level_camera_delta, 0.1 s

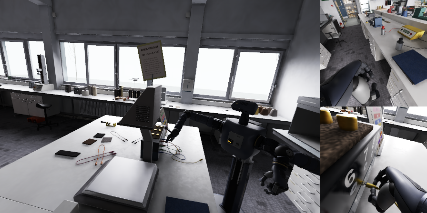R 113 728 1301, -44 90 2, 22 8 97, 0, tips 18 35 106, 18 57 108, 7 44 64, -10 43 57, -22 42 52. L 565 540 557, -45 88 17, 17 -10 98, 7, tips 17 -31 106, 18 -63 108, 7 -44 74, -10 -40 66, -21 -39 60. Base. Camera 761, 2 25 97, 100 -7 0

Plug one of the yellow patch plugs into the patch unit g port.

R491501502500500500499t504521487i505481486m500501499r500500499l501500499 L499500501500500500501t500500500i500500500m500500500r500500500l500500500
